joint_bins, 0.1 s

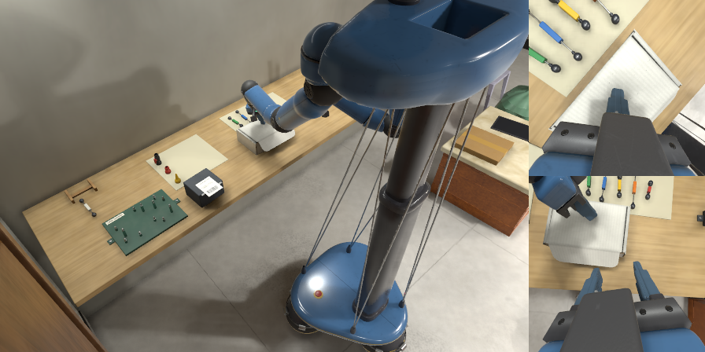R joints -23 -5 121 -11 -85 5, 483 -89 1045, 54 2 -84, 25 -96 13, 58. L joints -15 36 52 18 -79 -45, 635 -7 966, 7 -33 -94, -86 -50 11, 0. Torso joints 830. Base. Camera -516 913 2049, 56 -44 -70, -65 -76 -4

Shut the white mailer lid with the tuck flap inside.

126 130 127 128 124 113 255 127 122 138 128 124 130 0 128 128 128 128
